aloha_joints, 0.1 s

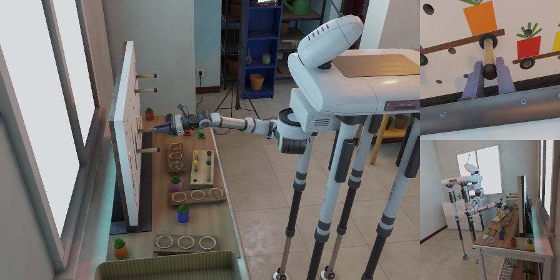R joints 101 64 -83 115 -128 28 16, 779 -300 191, 98 2 -18, 2 -100 0, 19. Torso joints 618. Base. Camera 678 1201 1116, -8 -83 -55, -100 9 0
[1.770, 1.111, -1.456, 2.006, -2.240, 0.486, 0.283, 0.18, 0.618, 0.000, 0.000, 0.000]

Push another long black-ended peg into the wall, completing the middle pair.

[1.772, 1.103, -1.459, 2.004, -2.247, 0.475, 0.276, 0.39, 0.618, 0.000, 0.000, 0.000]
